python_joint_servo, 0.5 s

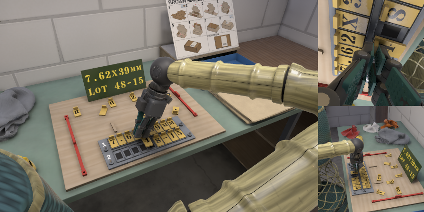R joints 122 52 61 125 -57 -68 -65, 544 -130 76, -21 27 -94, -81 -59 0, 5. Torso joints 498. Base. Camera -9 -295 632, 78 15 -61, 21 -98 2
arm.servo_j([2.124, 0.904, 1.068, 2.185, -0.998, -1.182, -1.134])
arm.gripper.move(0.005)
torso.move(0.498)
base.move(0.000, 0.000, 0.000)

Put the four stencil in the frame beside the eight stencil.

arm.servo_j([2.118, 0.901, 1.067, 2.180, -1.001, -1.190, -1.169])
arm.gripper.move(0.000)
